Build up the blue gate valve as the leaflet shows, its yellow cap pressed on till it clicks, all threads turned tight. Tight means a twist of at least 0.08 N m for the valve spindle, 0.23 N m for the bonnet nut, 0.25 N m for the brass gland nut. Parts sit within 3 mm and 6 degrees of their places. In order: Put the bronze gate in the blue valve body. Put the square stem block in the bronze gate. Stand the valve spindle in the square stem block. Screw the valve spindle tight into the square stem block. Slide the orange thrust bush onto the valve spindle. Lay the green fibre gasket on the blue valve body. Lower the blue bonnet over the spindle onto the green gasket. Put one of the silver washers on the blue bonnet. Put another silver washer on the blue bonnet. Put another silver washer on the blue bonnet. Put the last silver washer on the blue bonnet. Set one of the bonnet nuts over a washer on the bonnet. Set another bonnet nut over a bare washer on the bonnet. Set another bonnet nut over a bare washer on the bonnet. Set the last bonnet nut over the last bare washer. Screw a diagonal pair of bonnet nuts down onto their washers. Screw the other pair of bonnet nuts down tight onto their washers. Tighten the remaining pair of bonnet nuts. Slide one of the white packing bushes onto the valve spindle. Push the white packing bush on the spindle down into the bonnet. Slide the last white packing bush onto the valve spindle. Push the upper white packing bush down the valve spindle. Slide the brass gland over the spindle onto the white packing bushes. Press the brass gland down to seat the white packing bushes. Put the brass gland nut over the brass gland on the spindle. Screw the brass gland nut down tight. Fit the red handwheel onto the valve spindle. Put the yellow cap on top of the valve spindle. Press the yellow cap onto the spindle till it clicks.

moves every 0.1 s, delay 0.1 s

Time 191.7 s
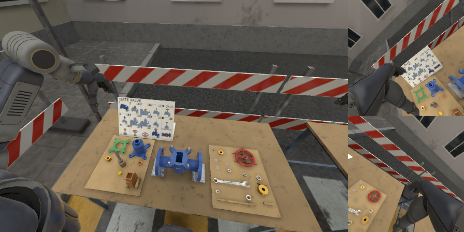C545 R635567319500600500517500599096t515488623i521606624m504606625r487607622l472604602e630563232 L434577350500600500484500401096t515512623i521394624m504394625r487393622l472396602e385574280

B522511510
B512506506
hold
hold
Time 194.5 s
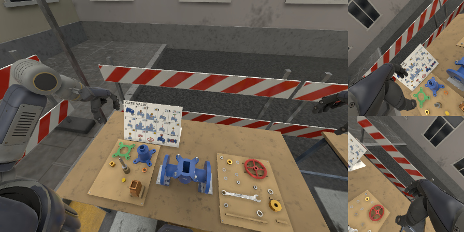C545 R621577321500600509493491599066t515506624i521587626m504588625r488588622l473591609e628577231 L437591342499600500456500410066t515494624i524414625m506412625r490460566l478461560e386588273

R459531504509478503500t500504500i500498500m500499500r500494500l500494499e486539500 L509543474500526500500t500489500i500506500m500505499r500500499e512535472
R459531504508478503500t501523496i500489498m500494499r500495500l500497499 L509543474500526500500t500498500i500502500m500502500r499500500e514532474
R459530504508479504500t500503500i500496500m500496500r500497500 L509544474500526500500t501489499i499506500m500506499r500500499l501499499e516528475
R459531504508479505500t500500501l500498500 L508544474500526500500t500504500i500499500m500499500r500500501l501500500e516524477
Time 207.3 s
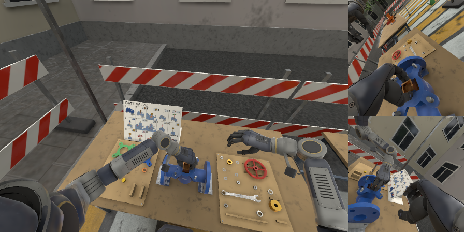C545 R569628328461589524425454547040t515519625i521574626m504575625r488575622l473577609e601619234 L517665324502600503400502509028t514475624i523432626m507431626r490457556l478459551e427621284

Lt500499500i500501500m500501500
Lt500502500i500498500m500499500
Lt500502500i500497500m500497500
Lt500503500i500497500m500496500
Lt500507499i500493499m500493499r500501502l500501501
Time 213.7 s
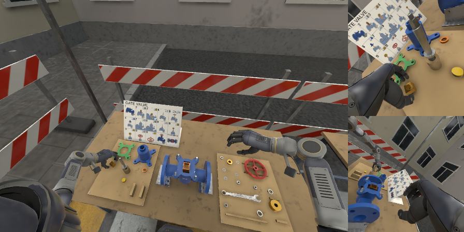C545 R569628328462589524425455547040t515519625i521574626m504575625r488575622l473577609e601619235 L402701346501600500446500416044t515483624i523424625m506423625r490460566l479461560e412623259

hold
hold
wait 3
Lt500495500i500505500m500505500
hold
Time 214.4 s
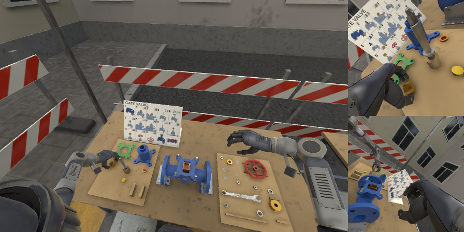C545 R569628328462589524425455547040t515519625i521574626m504575625r488575622l473577609e601619235 L402702346500600500446500416044t515483624i523424625m506423625r490460566l479461560e412623259

Li500505500m500505500
Lt500497500i500505500m500505500
Lt500497500i500505500m500505500
Li500505500m500505500
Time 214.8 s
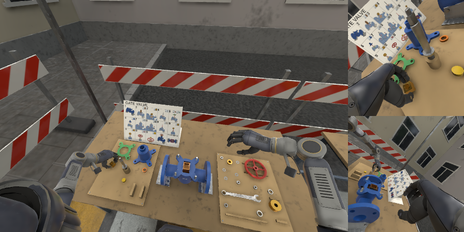C545 R569628328462589524425455547040t515519625i521574626m504575625r488575622l473577609e601619235 L402702346500600500446500416033t515478624i523430625m506430625r490460566l479461560e412623259

Lt500497500i500505500m500505500
Lt500497500i500505500m500505500
Lt500497500i500505500m500505500
Lt500496500i500505500m500505500
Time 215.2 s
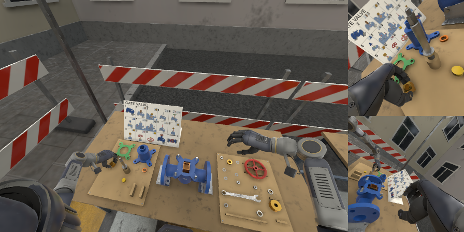C545 R569628328462589524425455547040t515519625i521574626m504575625r488575622l473577609e601619235 L402702346500600500446500416023t515474624i523436626m506436625r490460566l479461560e412623259

Lt500497499i500502499m500501499
Lt501489497i499504498m500504498r500500497l500500498
Lt501481495i499507497m500507496
Lt501481494i499509497m500508496r500500497l501500497
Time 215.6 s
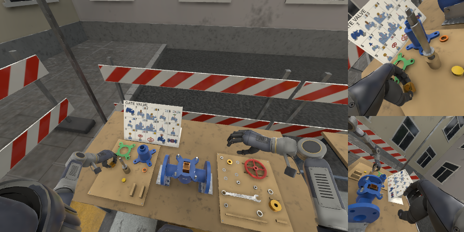C545 R569628328462589524425455547040t515519625i521574626m504575625r488575622l473577609e601619235 L402702346500600500446500416021t515474624i523438625m506438625r490459566l479461559e412623259

Lt501481495i499510497m499509496r500500497
Ll501499498
Lr500500497l500500498
L500497499r500500497l500500498
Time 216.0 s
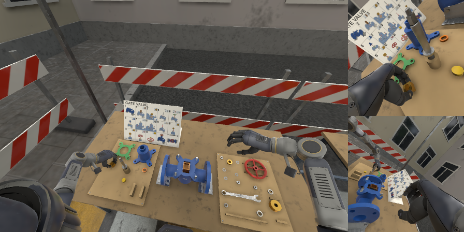C545 R569628328462589524425455547040t515519625i521574626m504575625r488575622l473577609e601619235 L402702346500600500446500416019t515472624i524438625m506438625r490460562l479460556e412623259

L500494499
L501491499r500499497l500499498
L501488499
L500484499e495498494
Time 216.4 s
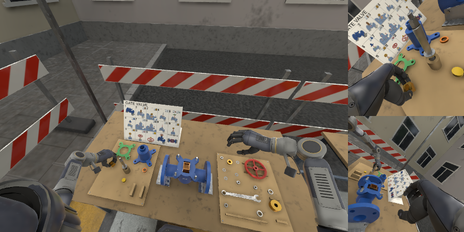C545 R569628328462589524425455547040t515519625i521574626m504575625r488575622l473577609e601619235 L402700346500600500446500416019t515472624i524438625m506438625r491459559l479460554e412623258

L500482499r499499498l500499498
L500484499
L500489499
L500494499
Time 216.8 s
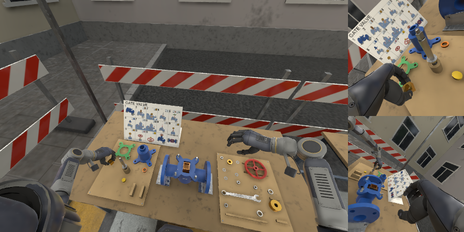C545 R569628328462589524425455547040t515519625i521574626m504575625r488575622l473577609e601619235 L402693346500600500446500416019t515472624i524438625m506438625r490458557l478459552e410623255

hold
hold
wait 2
L502488500
L506478501500502500500
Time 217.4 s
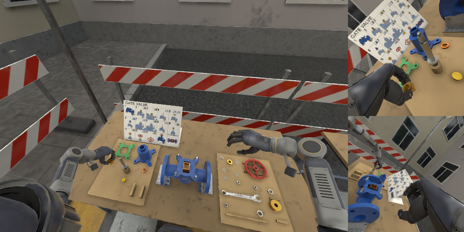C545 R569628328462589524425455547040t515519625i521574626m504575625r488575622l473577609e601619235 L402691346500600500446500416019t515472624i524438625m506438625r490458556l478459551e410623255

L518474502500507500500
L532474504500512500500
L541477506500516500500e495495509
L546479507500517500500e494494514
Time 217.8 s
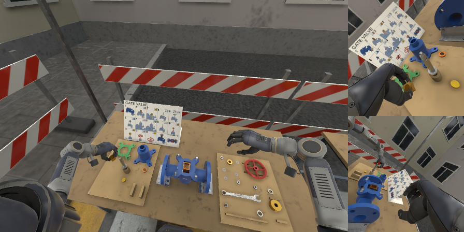C545 R569628328462589524425455547040t515519625i521574626m504575625r488575622l473577609e601619235 L410681347500600500438500422019t515472624i524438625m506438625r490458556l478459551e410622255

L549480507499518500500t503481494i498510497r500499500e496494518
L549480505499518499500e497494520
L549481502500517499500e499495519
L549482499500516499500e501496518
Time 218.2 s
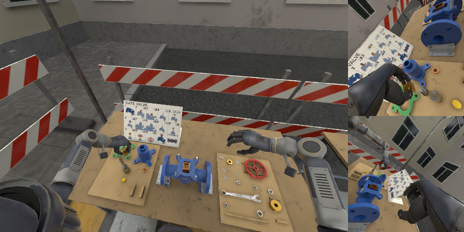C545 R569628328462589524425455547040t515519625i521574626m504575625r488575622l473577609e601619235 L432672350500600499419499442019t516472624i523438625m506438625r490458556l478459551e407620262

L550483495500515499500e502497517
L550484491500514500500
L549485487499513500500
L548486485499512500500
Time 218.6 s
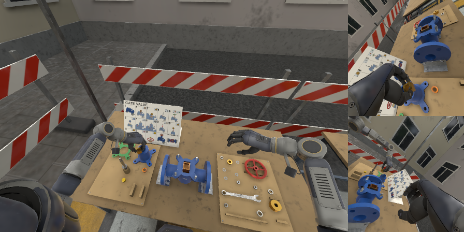C545 R569628328462589524425455547040t515519625i521574626m504575625r488575622l473577609e601619235 L454665349500600499407499463019t516472624i523438625m506438625r490457556l478459551e408618269

L548487483500511499500e507499513
L548488481500511499500e507499513
L547488481500511500500t501482494i499511496m500509497e509499516
L547488481500510500500e511498519
